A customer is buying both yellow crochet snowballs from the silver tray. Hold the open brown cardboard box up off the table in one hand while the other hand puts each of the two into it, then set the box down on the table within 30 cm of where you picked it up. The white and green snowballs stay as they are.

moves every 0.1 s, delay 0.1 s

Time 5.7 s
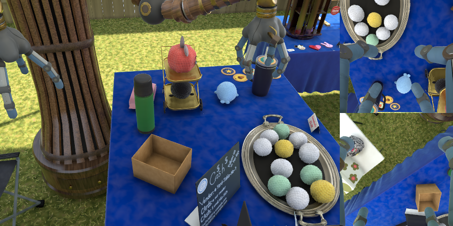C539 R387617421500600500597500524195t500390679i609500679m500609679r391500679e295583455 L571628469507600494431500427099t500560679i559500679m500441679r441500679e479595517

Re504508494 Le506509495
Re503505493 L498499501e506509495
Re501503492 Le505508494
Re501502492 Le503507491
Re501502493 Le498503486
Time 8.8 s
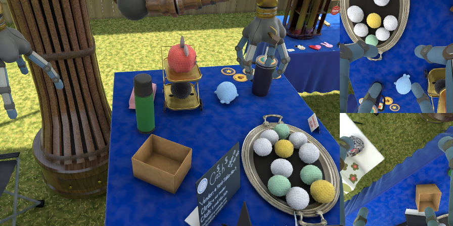C539 R387617421500600500597500524195t500390679i609500679m500609679r391500679e294587449 L571629469506600494431499427099t500560679i559500679m500441679r441500679e464574486

Le498472494
Le499472496
Le500471497
Le499470498
Re502500499 Le502471500
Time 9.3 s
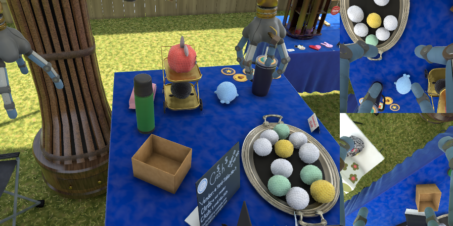C539 R387617421500600500597500524195t500390679i609500679m500609679r391500679e294587449 L571629469506600494431500427099t500560679i559500679m500441679r441500679e462557483

Le504470502
Le505470504
Le507472505
Le507474506
hold
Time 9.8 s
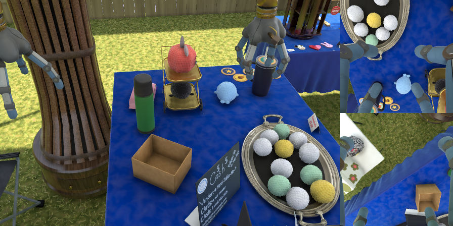C539 R387617421500600500597500524195t500390679i609500679m500609679r391500679e294587449 L571628469506600494431500427099t500560679i559500679m500441679r441500679e464540485

hold
hold
hold
R499501501 L498501501
R499506501e502507500 L498505501e503508501
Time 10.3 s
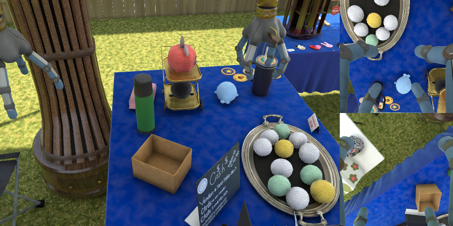C539 R387617421500600500597500524195t500390679i609500679m500609679r391500679e294587449 L571629469506600494431500427099t500560679i559500679m500441679r441500679e464539485

R498512501e502513500 L499511501e503514502
R498517501e502518500 L499516501e503521501
R499520501e502520500 L499520501e502524500
R499525501e501523501 L498524501e503527500
R499523501e501522501 L499522501e503526500
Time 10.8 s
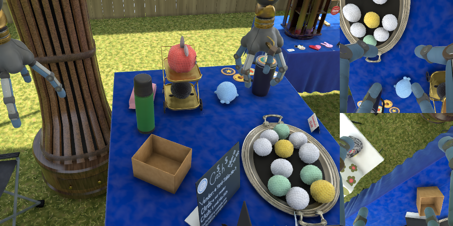C539 R387626421500600500597500524195t500390679i609500679m500609679r391500679e294595449 L571638469506600494431500427099t500560679i559500679m500441679r441500679e464546485

R499518501e502519500 L499517501e502523501
R499517502e502518499 L499516501e502522501
R498521502e501521500 L498520501e502525501
R498520501e502521500 L498520501e502525501
R499520500e502521500 L499519501e502525501
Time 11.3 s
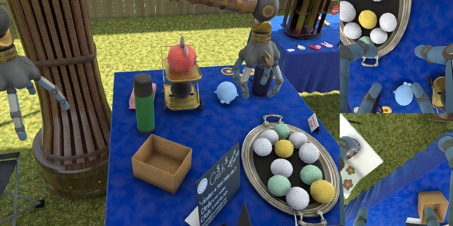C539 R386638422500600500597500524195t500390679i609500679m500609679r391500679e294606449 L571649469506600494431500427099t500560679i559500679m500441679r441500679e464558485

R499520501e502521500 L499519501e502525501
R499521501e502521500 L499520501e502525501
R499520501e502521500 L498520501e502525501
R499521501e502522500 L499521501e502526500
R499519501e502520500 L499518501e502524501
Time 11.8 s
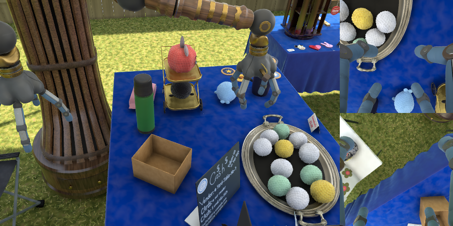C539 R387651421500600500597500524195t500390679i609500679m500609679r391500679e294620449 L571662469506600494431500427099t500560679i559500679m500441679r441500679e464572485

R499520501e501520500 L499518501e502524501
R498520501e501520500 L498519501e502524501
R498519501e501520500 L498519501e502524501
R499519501e502520500 L499518501e502524501
R499519501e502520500 L499518501e502524501
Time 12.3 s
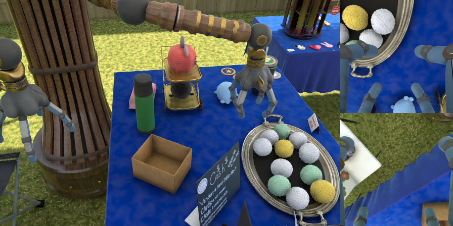C539 R386661421500600500597500524195t500390679i609500679m500609679r391500679e294629449 L571672469506600494431500427099t500560679i559500679m500441679r441500679e464581485

R499516501e502519499 L499516501e502522501
R499511500e503515499 L499510501e502518501
R499506501 L499504501
hold
hold
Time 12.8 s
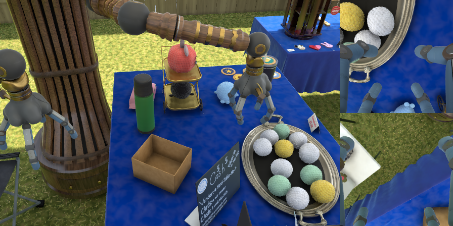C539 R387668422500600500597500524195t500390679i609500679m500609679r391500679e295638449 L571679469506600494431500427099t500560679i559500679m500441679r441500679e464589486

hold
R499500500
hold
L498502500
L498506500501500501500
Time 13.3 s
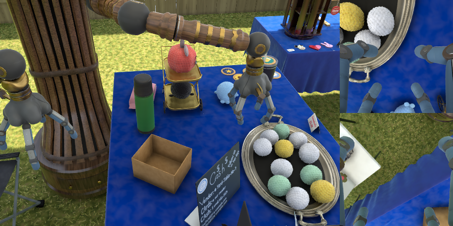C539 R387668421500600500597500524195t500390679i609500679m500609679r391500679e295638449 L571679469506600494431500427099t500560679i559500679m500441679r441500679e464589486

L498514500502499502500
L497523500503498503500
L497528500503498503500
L497528500503499503500e511521505
L498526500501499502500e512519505
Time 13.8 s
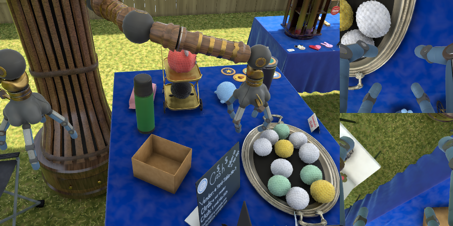C539 R387668421500600500597500524195t500390679i609500679m500609679r391500679e295638449 L570690469502600499433500426099t500560679i559500679m500441679r441500679e467597486

L498524501500499501500e508517504
L498521501
L499517501
L499512501
L499510501
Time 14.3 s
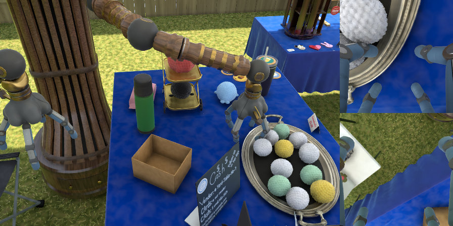C539 R387668421500600500597500524195t500390679i609500679m500609679r391500679e295638449 L570703469500600500434500425099t500560679i559500679m500441679r441500679e470605488

L499509501
L499508501
L499505501
hold
hold
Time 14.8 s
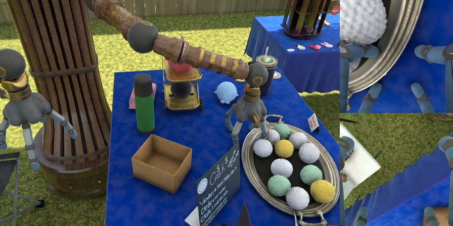C539 R386668421500600500597500524195t500390679i609500679m500609679r391500679e295638449 L570706468501600499434500425099t500560679i559500678m500441679r441500679e470607488

hold
L497502502i502500501
L497502503i502500502
L496502504
L496502505
L495503506
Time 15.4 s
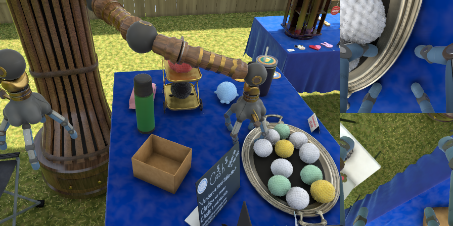C539 R387668421500600500597500524195t500390679i609500679m500609679r391500679e295638449 L570706469502600499434500425099t500560679i561501679m500441679r441500679e469607487

L495503507502501502500i498499501e503503502
L494503508e504501502
L494503509i494498500e502502501
L494504509i491498500e501505501
L494503509502500502500i488498499
